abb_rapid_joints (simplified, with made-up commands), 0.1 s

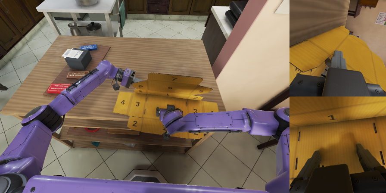R joints 74 41 74 125 -130 -95 127, 463 -95 841, 66 0 -75, -1 -100 0, 92. L joints 55 30 118 67 -27 -81 27, 562 28 917, -15 -93 -34, -6 -33 94, 0. Torso joints 748. Base. Head 3 55. Camera 119 4 1453, 57 3 -82, 6 -100 0
T_ROB_R: MoveAbsJ [73.7,41.2,73.9,125.2,-130.1,-94.9,127.5], v10, fine, tool0;
T_ROB_R: g_MoveTo 91.7;
T_ROB_L: MoveAbsJ [55.1,29.9,118.3,67.0,-27.4,-81.1,26.5], v10, fine, tool0;
T_ROB_L: g_MoveTo 0.0;
Set_torso [748.3];
Set_base [0.0,0.0,0.0];
Set_head [3.4,55.3];

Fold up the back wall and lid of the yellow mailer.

T_ROB_R: MoveAbsJ [73.2,40.9,73.3,124.0,-129.7,-93.2,126.4], v80, fine, tool0;
T_ROB_R: g_MoveTo 92.3;
T_ROB_L: MoveAbsJ [57.5,34.4,111.9,77.8,-38.1,-73.8,33.9], v500, fine, tool0;
T_ROB_L: g_MoveTo 0.1;
Set_torso [747.1];
